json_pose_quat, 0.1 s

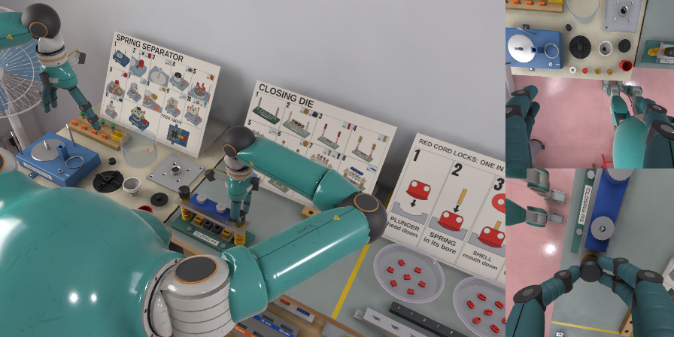R 383 -102 937, 0 0 -100, 96 28 0, 19, tips 0 -19 145, 12 18 146, -12 17 146. L 309 320 1128, 0 0 -100, 0 -100 0, 126, tips 0 75 145, 12 -74 147, -12 -74 147. Base. Camera -232 -458 1794, 63 33 -70, 49 -87 3
{"right": {"position": [0.383, -0.102, 0.937], "rotation": [0.002, 0.600, 0.800, 0.000], "gripper": 0.019, "thumb": [0.000, -0.019, 0.145], "index": [0.012, 0.018, 0.146], "middle": [-0.012, 0.017, 0.146]}, "left": {"position": [0.309, 0.320, 1.128], "rotation": [0.001, 1.000, 0.000, 0.002], "gripper": 0.126, "thumb": [0.000, 0.075, 0.145], "index": [0.012, -0.074, 0.147], "middle": [-0.012, -0.074, 0.147]}, "base": [0.000, 0.000, 0.000]}

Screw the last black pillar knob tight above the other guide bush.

{"right": {"position": [0.383, -0.101, 0.937], "rotation": [0.001, 0.786, 0.618, 0.001], "gripper": 0.005, "thumb": [0.000, 0.008, 0.131], "index": [0.012, -0.003, 0.137], "middle": [-0.012, -0.005, 0.137]}}
